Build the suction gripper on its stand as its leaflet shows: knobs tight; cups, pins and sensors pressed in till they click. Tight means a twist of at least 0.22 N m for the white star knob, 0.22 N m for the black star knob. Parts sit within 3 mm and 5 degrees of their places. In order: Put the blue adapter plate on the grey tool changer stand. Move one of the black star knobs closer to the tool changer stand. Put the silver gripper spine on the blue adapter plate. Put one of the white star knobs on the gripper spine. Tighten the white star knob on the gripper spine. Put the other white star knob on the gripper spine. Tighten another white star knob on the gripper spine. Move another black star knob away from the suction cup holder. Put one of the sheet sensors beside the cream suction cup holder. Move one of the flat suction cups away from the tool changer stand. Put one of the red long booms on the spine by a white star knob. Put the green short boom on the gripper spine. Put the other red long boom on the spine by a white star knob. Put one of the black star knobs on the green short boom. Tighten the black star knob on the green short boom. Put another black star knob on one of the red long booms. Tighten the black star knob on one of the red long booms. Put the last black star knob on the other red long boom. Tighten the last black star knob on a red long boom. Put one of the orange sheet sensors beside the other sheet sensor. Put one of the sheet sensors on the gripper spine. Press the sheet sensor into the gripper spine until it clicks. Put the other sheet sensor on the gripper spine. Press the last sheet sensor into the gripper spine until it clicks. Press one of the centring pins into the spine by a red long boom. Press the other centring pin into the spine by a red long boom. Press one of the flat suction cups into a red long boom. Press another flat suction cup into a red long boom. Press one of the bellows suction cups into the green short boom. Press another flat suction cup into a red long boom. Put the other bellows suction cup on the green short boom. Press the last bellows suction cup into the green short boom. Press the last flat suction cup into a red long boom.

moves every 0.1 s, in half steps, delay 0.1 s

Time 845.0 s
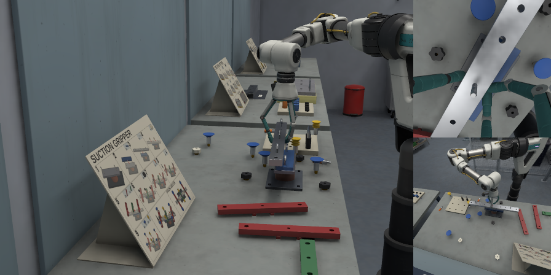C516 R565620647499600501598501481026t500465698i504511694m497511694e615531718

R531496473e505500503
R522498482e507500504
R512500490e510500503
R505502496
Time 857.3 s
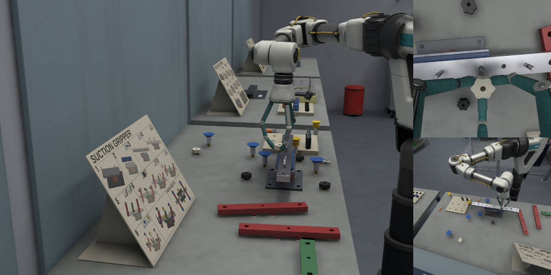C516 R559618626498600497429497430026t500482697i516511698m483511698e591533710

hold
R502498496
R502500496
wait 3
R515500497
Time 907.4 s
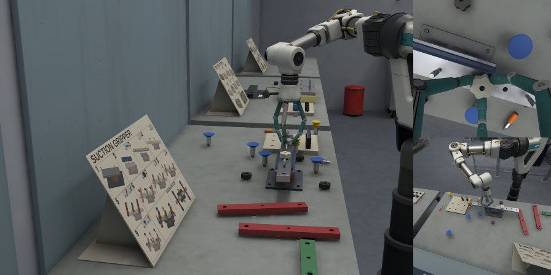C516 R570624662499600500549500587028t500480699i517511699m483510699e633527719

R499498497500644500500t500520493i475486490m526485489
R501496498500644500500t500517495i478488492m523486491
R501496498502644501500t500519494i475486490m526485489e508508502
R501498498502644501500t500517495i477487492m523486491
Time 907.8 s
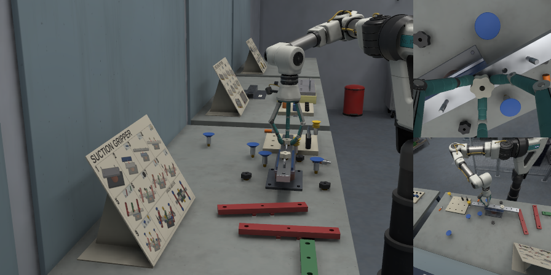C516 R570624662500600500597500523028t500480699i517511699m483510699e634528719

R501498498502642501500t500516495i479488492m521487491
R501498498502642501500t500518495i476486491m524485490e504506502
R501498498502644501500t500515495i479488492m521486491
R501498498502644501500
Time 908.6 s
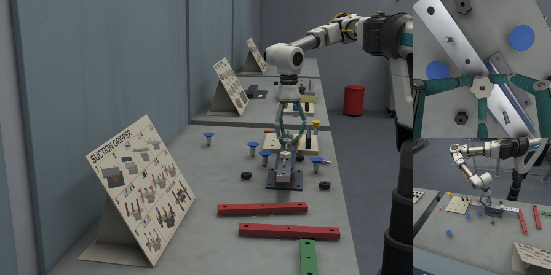C516 R570624662501600501516500401028t500480699i518510699m483511699e633531720

R501498498502636501500t500517495i476488491m522486491
R501498498502598501500t500519494i474486490m525484489
R501496498500554500500t500516495i478489492m521486491
hold
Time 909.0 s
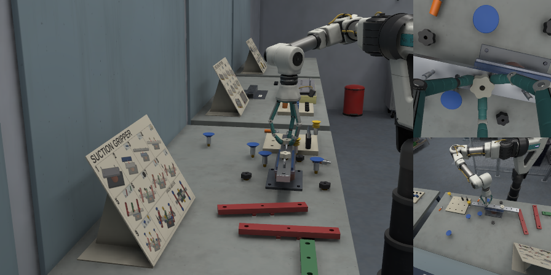C516 R570625662500600501449501414028t500480699i518511699m483510699e634531720

Rt500518494i475487490m524485490
Rt500515496i478489492m521486492
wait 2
Rt500512497i483492495m516490494
R501498498500498500500t500504499i494497498m506497498
Rt500499500i501500500m500501500
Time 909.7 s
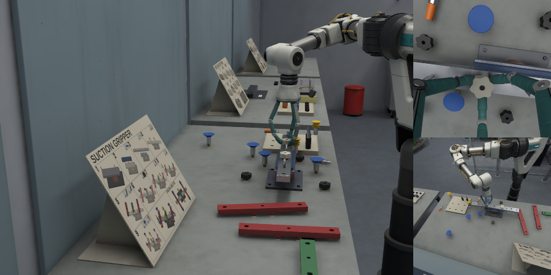C516 R570624662500600500445500417028t500479699i518511700m483510699e634531720

R501498498500490500500t500499500i501501500m499501500
R501498498500454500500t500498500i501501500m498501500e504502502
R501498498500412500500t500498500i501501500m498501500
R501498498500378500500t500495500i505502500m495503500e504496500
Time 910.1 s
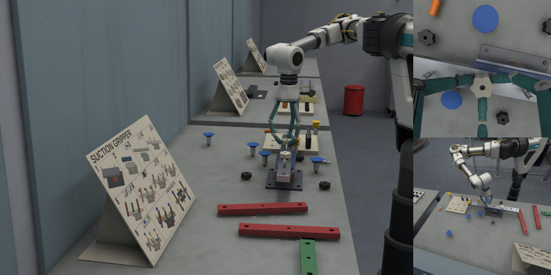C516 R570624662500600500457500410033t500477699i520512700m481512699e634531720

R502498496500364500500
R502498496500358500500t500497500m496502500e504496500
R502498496500356500500
R501498498500356500500t500499500m499500500
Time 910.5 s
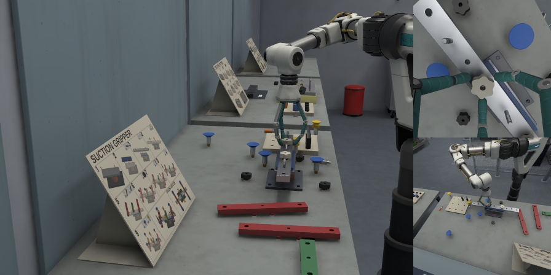C516 R570624662500600500532500405043t500473699i525514700m476514699e634530720

R503498499500356500500e503492499
R501496498500356500500
R504498497500356500500e507500499
R502498496500356500500
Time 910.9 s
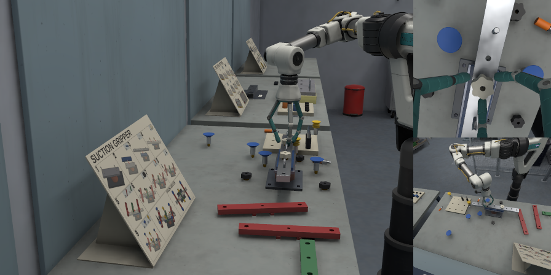C516 R570624662500600500592500460044t500472699i525514700m476514699e634529720

R502498496500356500500
R501496498500356500500e506492501
R501498498500356500500
R501498498500358500500e509498500
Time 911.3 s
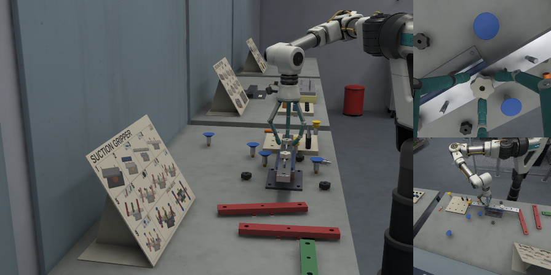C516 R570624662500600500591500541044t500472699i525514700m476514699e633528720

R503500499500356500500
R503498499500356500500
R501496498500356500500
R502496496498356499500e503492499
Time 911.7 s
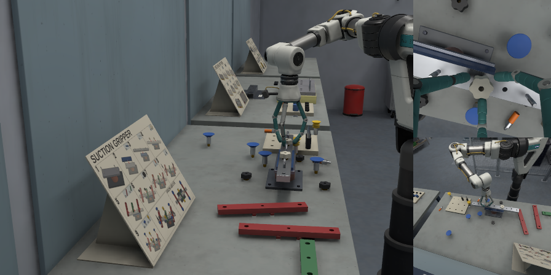C516 R570624662499600500532500595044t500472699i525514700m476514699e634528719

R502498496498356499500
R501498498498356499500e503496499
R501498498500356500500
R502498496500356500500e503500499
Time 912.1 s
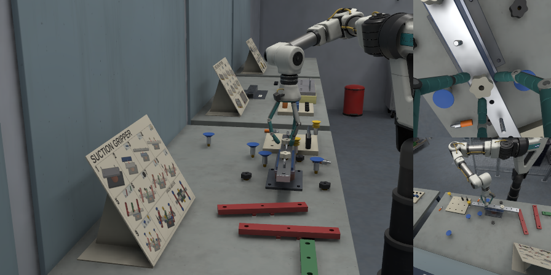C516 R570624662500600500452500588044t500472699i525514700m476514699e633526719

R502498496500356500500
R502498496500358500500
R501496498500364500500
R501498498500402500500
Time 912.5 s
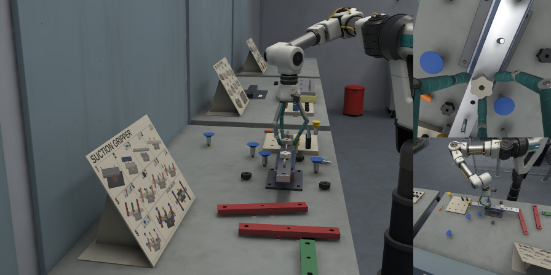C516 R570624662500600500403500524044t500472699i525514700m476514699e633526719

hold
hold
hold
hold
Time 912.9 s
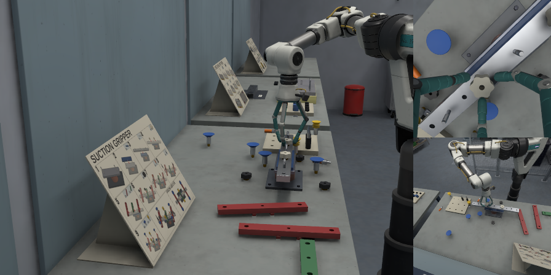C516 R570624662500600500400500491044t500472699i525514700m476514699e632524719

hold
Rt500505500i494497500m504497500
R501498498500508500500t500511500i490495500m509494500e506504501
R502498496500546500500t500505499i492496498m507496499e504506500
R502498496500590500500t500500501i499499500m501500500
R501498498502624501500t500505499i493496498m505497499e511508501
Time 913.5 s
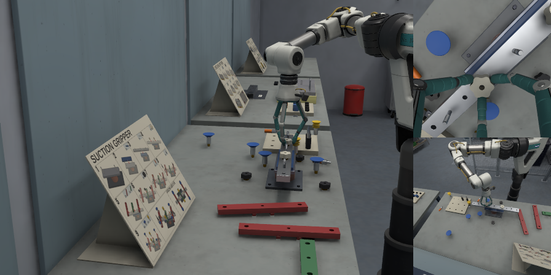C516 R570624662500600500400500498031t500478700i519511700m482510699e632525719

R501498498502638501500t500515496i482491495m516489495
R503498499502642501500t500525491i471486488m526483489
R501498498500644500500t500526491i469484487m528481487
R501498498500644500500t500518494i478489492m519486492e513506502
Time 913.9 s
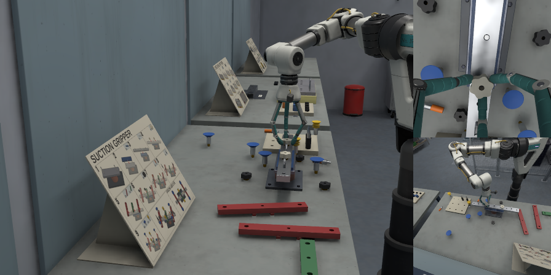C516 R570624662500600500425500566029t500479699i518510699m483511699e633526719

R501498498500644500500t500519494i476487491m522484491
R501498498502644501500t500517495i479488492m520486492
R501498498502644501500e508506502
R502498496502644501500i480488492
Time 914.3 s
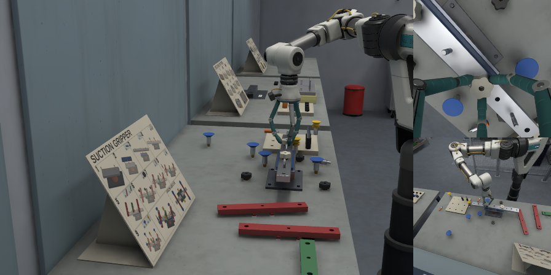C516 R570625662500600500498500600028t500479699i517510699m482510699e633527719

R501498498501644503500
R501498498499644502500e510508498
R501498498499644502500
R501498498500644500500t500518495i478487492m522485491
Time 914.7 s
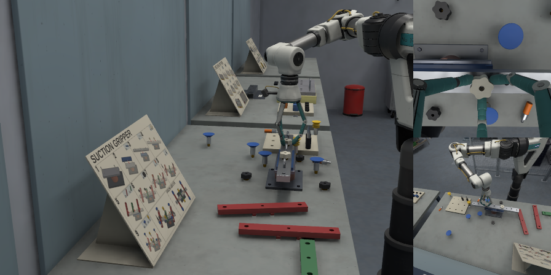C516 R570625662500600500572500569028t500479699i517511699m482510699e633528719

R499498497502644501500t500520493i475485490m525483489e504506502
R499498497502644501500t500523492i473484488m528482487
R499498497502644501500t500517495i480488493m521486492
R499498497500644500500t500518494i477486491m523484490e508510502
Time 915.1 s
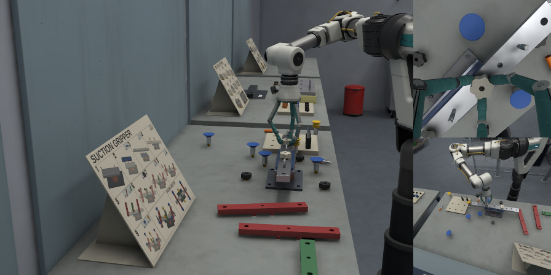C516 R570625662500600501600500494028t500480699i517511699m482511699e634529720

R499496497500644500500t500521493i474484489m526482488
R499498497502644501500t500523492i471482487m529480486
R501498498502644501500e506506501
R499498497502644501500
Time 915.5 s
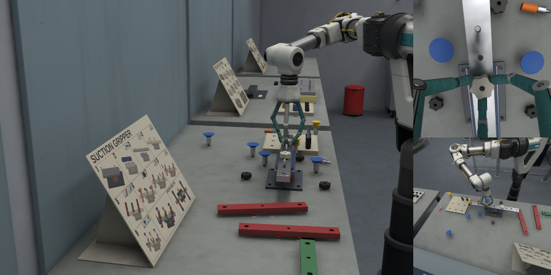C516 R570625662500600500563500422028t500480699i517511699m482511699e634530720

R498496499502644501500m528480487
R500496500502644501500e508508502
R500498500502636501500
R500498500502598501500
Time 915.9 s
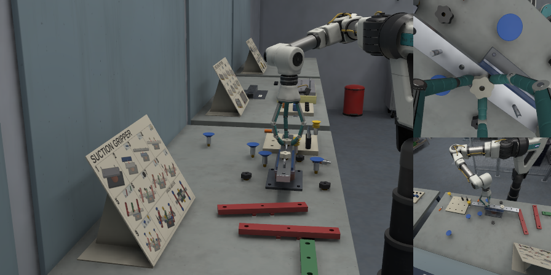C516 R570625662501600501485501401028t500480699i517510699m483511699e633531720

R500496500500554500500
hold
hold
Ri470484487m527479487
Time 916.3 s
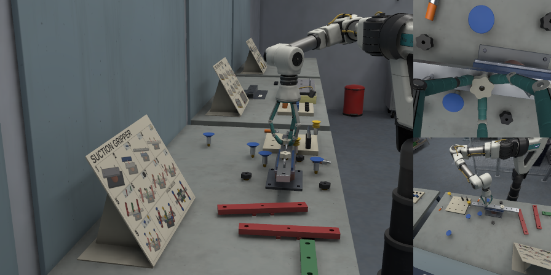C516 R570625662501600500445501416028t500479699i517510699m483510699e634531720

R501498498502500501500
hold
hold
R500496500
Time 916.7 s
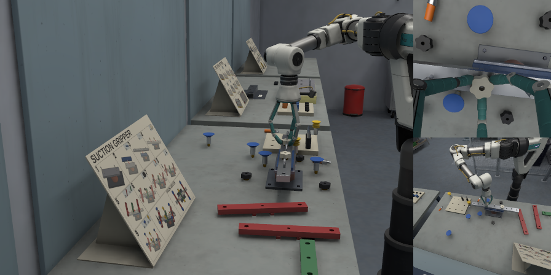C516 R570625662501600500444501417028t500479699i517511699m482510699e634531720

Rt500512497i485491495m514489495
R500496500500498500500t500499500i500500501m500500501
R500498500500496500500i501500500m499500500
R500498500t500499500i501501500m499501500
R501498498500474500500t500498500i501501499m498501499
R501498498500432500500t500497500m498501500e502500501
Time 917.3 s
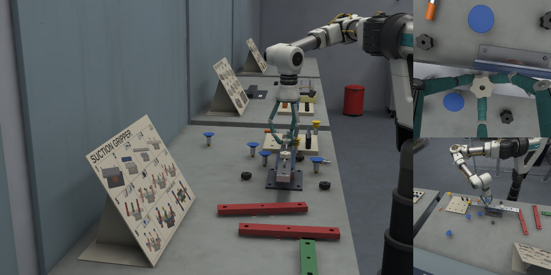C516 R570625662501600500445500416032t500478699i520512700m481511700e634531720

R502498496500392500500t500495500i505502499m495502500
R502498496500368500500m496502500e502500501
R502498496500360500500
R502498496500358500500i501500500m499501500
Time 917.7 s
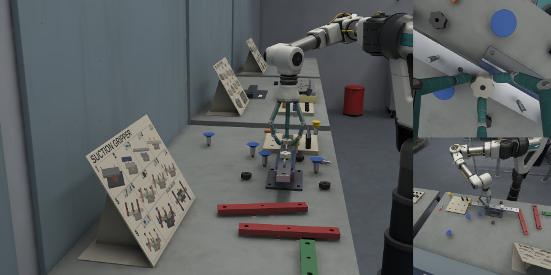C516 R570625662500600500492500400041t500473699i524514699m477513699e634531720

R503498499500356500500t500499500e503496499
R501498498500356500500
R501498498500356500500
R501498498500356500500e504492500
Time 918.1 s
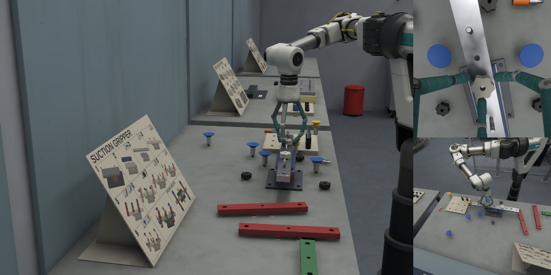C516 R570625662500600501568500426044t500472699i525514699m476514699e634530720

R504498497500356500500
R502496496500356500500e511498501
R502496496500356500500
R501498498500356500500
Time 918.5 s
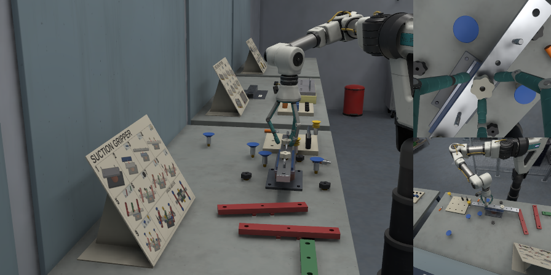C516 R570625662500600501600500500044t500471699i525514699m476514699e633529720

R501498498500356500500
R501498498500358500500e509496500
R503498499500358500500
R503498499500356500500
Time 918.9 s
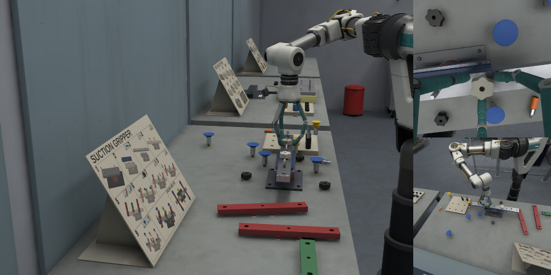C516 R570625662499600500568500574044t500471699i525514699m476514699e633527719

R501498498500356500500
R502498496501356498500e504496502
R502498496501356498500
R501498498499356497500
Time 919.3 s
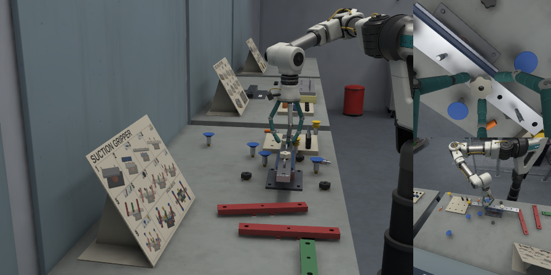C516 R570625662499600500492500600044t500471699i525514699m476514699e633526719

R501498498498356499500
R501498498498356499500e503494499
R502498496500356500500
R502498496500356500500
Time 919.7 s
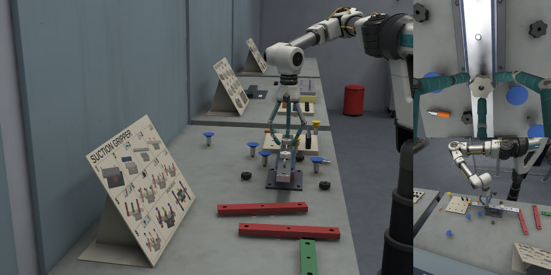C516 R570625662500600500421500561044t500471699i525514699m476514699e633525719

R502498496500382500500e503500499
R501498498500426500500
R501496498500466500500
hold
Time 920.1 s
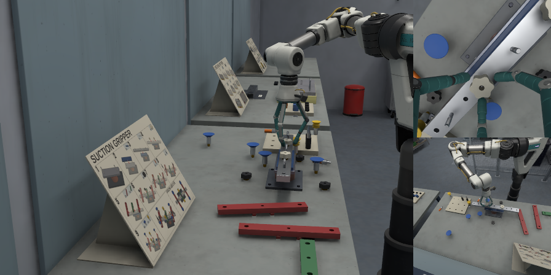C516 R570625662500600500400500496044t500471699i525514699m476514699e632525719

hold
hold
Rt500502500i498499500m502499500
R501498498500510500500t500507500i493496500m507496500
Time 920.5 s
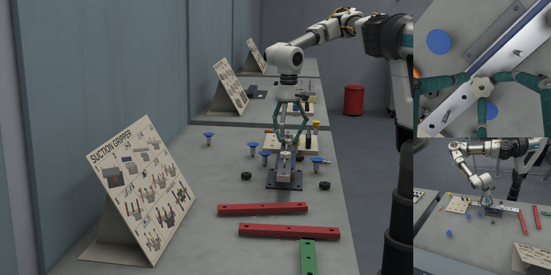C516 R570625662500600500400500491044t500472699i525514699m476514699e632525719

R501498498500546500500t500503500i499500500m501500500
R501498498500588500500t500506499i492495498m508495498
R501498498502620501500t500514496i482490494m518490494e506500501
R502498496502634501500t500523493i472484489m529483489
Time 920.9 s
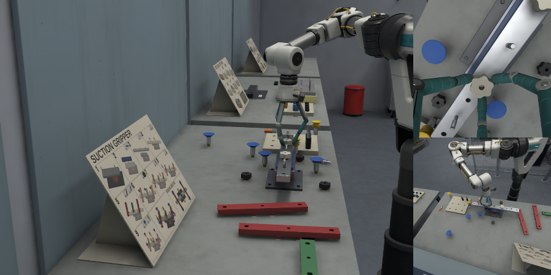C516 R570625662500600500402501521032t500477699i520511699m482511699e632525719

R502498496502638501500t500523492i471484488e508506502
R502498496500640500500i472485489m526485489
R501498498499640502500t500515495i481489493m518489493
R501498498499640502500t500514496e510504498
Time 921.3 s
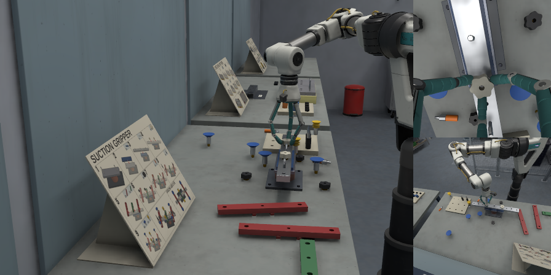C516 R570625662500600500446500584028t500479698i518511698m483510698e632526719

R501498498502642501500
R499498497502642501500e508508502
R499498497502642501500t500516496i480488493m520488493
R499498497500640500500e509510500
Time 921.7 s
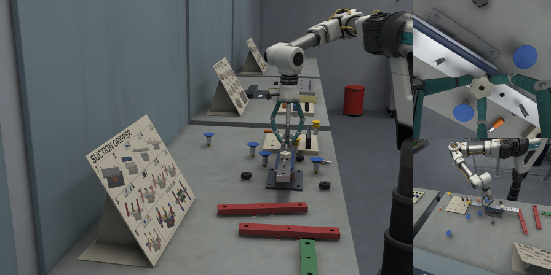C516 R570625662500600500524500597029t500479698i518511698m482510699e633527719

R499498497500640500500t500518495i478486491m523486491
R501498498500640500500t500520493i475484489m526484488
R501498498502640501500t500521493i474483489m528483488e511510501
R501498498502640501500
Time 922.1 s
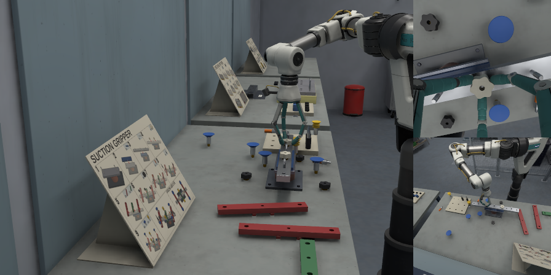C516 R570625662500600500587500550028t500479698i517511698m483510699e633528720

R501498498502642501500t500520493
R500498500502642501500
R501498498502642501500e502506501
R500498500502640501500
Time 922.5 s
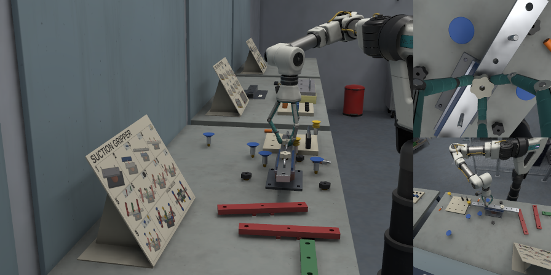C516 R570625662500600501596500471028t500480698i518511698m483510699e634529719

R500498500502640501500
R500498500500632500500t500513497i482487493m519488493e509508500
R501498498500596500500t500515495i479485491m522486491
R501498498500554500500t500517495i475484490m524484490
